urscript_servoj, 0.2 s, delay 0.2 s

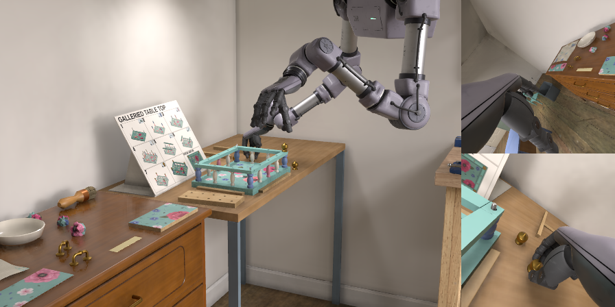R joints -20 30 73 -9 -34 72, 296 -573 26, 0 0 -100, 64 -77 0, 19, tips 15 29 124, 22 63 125, 5 63 125, -11 40 59, -27 37 54. L joints 0 8 130 155 87 -164, 466 288 316, 12 34 -93, -88 -40 -26, 96, tips 15 12 123, 26 -105 124, 5 -106 125, -16 -106 122, -40 -102 103. Torso joints 667. Base. Camera 910 1766 604, -21 -95 -23, -98 22 -1
servoj([-0.3474, 0.5238, 1.2762, -0.1622, -0.5909, 1.2617]) # right
rq_move(205) # right
set_thumb([0.015, 0.029, 0.124]) # right
set_index([0.022, 0.063, 0.125]) # right
set_middle([0.005, 0.063, 0.125]) # right
set_ring([-0.011, 0.040, 0.059]) # right
set_little([-0.027, 0.037, 0.054]) # right
servoj([0.0007, 0.1397, 2.2688, 2.7038, 1.5151, -2.8639]) # left
rq_move(0) # left
set_thumb([0.015, 0.012, 0.123]) # left
set_index([0.026, -0.105, 0.124]) # left
set_middle([0.005, -0.106, 0.125]) # left
set_ring([-0.016, -0.106, 0.122]) # left
set_little([-0.040, -0.102, 0.103]) # left
set_torso([0.667])
set_base([0.000, 0.000, 0.0000])

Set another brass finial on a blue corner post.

servoj([-0.4213, 0.5999, 1.4586, -0.0149, -0.6025, 1.0547]) # right
rq_move(244) # right
set_thumb([0.016, 0.039, 0.121]) # right
set_index([0.022, 0.058, 0.124]) # right
set_middle([0.005, 0.057, 0.123]) # right
set_ring([-0.011, 0.041, 0.057]) # right
set_little([-0.027, 0.039, 0.052]) # right
